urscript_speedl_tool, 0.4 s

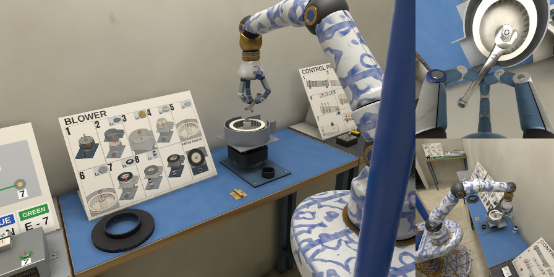R 132 328 1065, 0 100 -1, -93 0 36, 7, tips 0 -20 133, 6 4 133, -6 4 133. Base. Camera 1351, -3 39 92, 100 7 0

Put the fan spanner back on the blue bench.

speedl(in_tool([-0.020, -0.004, 0.061, 0.00, 0.01, 0.29]), a=5)
rq_move(255)
set_thumb([0.000, 0.000, 0.000])
set_index([0.000, 0.000, 0.000])
set_middle([0.000, 0.000, 0.000])
set_base([0.000, 0.000, 0.000])
